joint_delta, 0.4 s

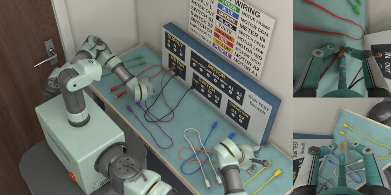R joints 88 78 -87 133 79 -85 -89, 486 -369 199, 64 -5 -76, -76 7 -64, 30, tips 0 -22 146, 20 11 147, -20 11 147. L joints 77 40 -115 114 64 -118 -11, 530 302 18, 59 49 -64, 50 41 77, 18, tips 0 16 147, 16 -8 146, -17 -8 146. Torso joints 395. Base. Camera -261 -752 1411, 40 54 -75, 78 -62 -3

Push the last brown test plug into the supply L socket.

R500499500499500500500501t500500500i500500499m500500500 L497499499497496504498490t500496498i494501499m506501499 B500500500
